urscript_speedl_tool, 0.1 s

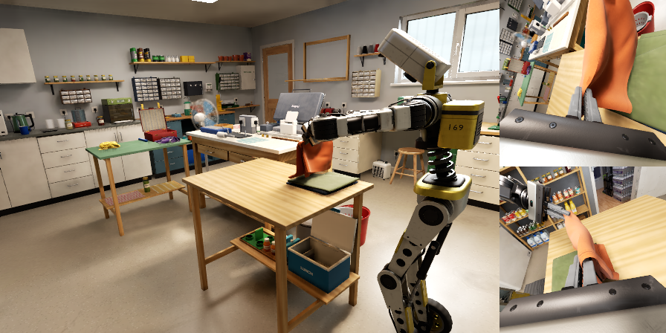R 428 303 1632, -76 41 -51, -53 8 85, 4. L 276 302 1491, -13 54 83, 42 79 -45, 6. Base. Camera 549, -1 27 96, 100 5 0

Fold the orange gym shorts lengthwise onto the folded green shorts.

speedl(in_tool([0.064, 0.056, -0.019, -0.04, 0.01, 0.03]), a=5) # right
rq_move(252) # right
speedl(in_tool([0.000, -0.082, 0.009, 0.01, -0.03, -0.02]), a=5) # left
rq_move(242) # left
set_base([0.000, 0.000, 0.00])
